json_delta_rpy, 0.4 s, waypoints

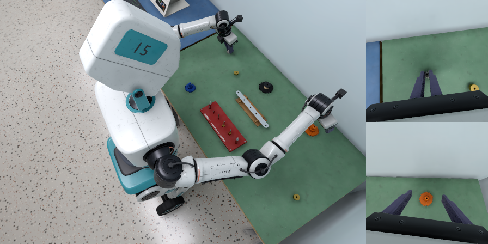R 736 -291 103, 47 -3 -88, -7 -100 0, 100. L 653 302 25, 31 3 -95, 10 -100 0, 14. Base. Camera 55 -450 1056, 14 41 -90, 89 -45 -7

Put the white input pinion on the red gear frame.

{"left": {"position": {"x": -3.1, "y": -1.8, "z": 21.9}, "rotation": {"roll": 0.0, "pitch": 0.0, "yaw": -0.5}, "grip": 0.00}}
